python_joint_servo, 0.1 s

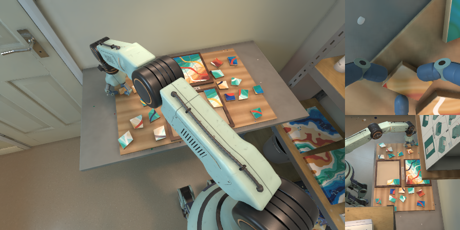R joints -28 65 41 -4 66 104, 593 326 22, 0 0 -100, 27 -96 0, 40, tips 0 -28 132, 25 13 132, -25 13 133. Torso joints 273. Base. Camera 37 195 685, 47 -11 -87, -23 -97 0
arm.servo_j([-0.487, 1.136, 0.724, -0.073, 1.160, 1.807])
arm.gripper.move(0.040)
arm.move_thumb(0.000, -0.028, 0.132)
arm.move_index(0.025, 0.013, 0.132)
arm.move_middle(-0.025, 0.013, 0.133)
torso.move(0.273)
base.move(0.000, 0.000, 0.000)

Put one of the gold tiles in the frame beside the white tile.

arm.gripper.move(0.023)
arm.move_thumb(0.000, -0.026, 0.131)
arm.move_index(0.017, 0.009, 0.128)
arm.move_middle(-0.017, 0.010, 0.128)
